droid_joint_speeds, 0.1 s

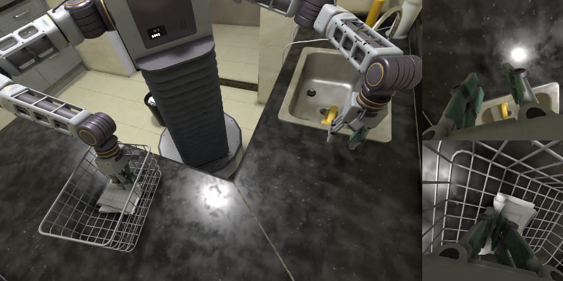R joints 88 69 -107 118 -114 72 -4, 512 -327 785, 21 -12 -97, 83 -50 24, 8. L joints 69 43 -62 66 76 -97 -24, 682 360 849, -7 -8 -99, -68 -73 11, 50. Torso joints 268. Camera 950 -80 1408, -61 10 -78, 34 93 -14

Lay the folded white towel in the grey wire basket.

[-0.01, 0.01, -0.01, 0.01, -0.04, -0.02, 0.01, 0.69, 0.00, 0.00, 0.00, 0.00, 0.00, 0.00, 0.00, 0.55, 0.000]
